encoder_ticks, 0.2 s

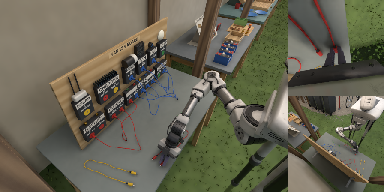R joints 46 93 -108 139 73 -47 11, 534 222 16, 3 49 -87, -100 8 1, 11. Torso joints 665. Base. Camera 328 646 946, 45 -58 -68, -80 -60 -1
2575,3104,824,3628,2883,1510,2170,11,665,0,0,2048

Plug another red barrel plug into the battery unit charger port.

2576,3106,829,3632,2884,1506,2179,0,665,0,0,2048
